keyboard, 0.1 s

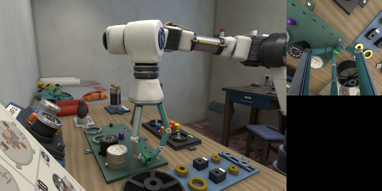R 8 243 406, 0 100 0, 56 0 -83, 16, tips 0 -14 198, 13 6 199, -13 7 199. Camera 1126, 0 20 98, 100 -1 0

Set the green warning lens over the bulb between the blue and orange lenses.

> r3 x15
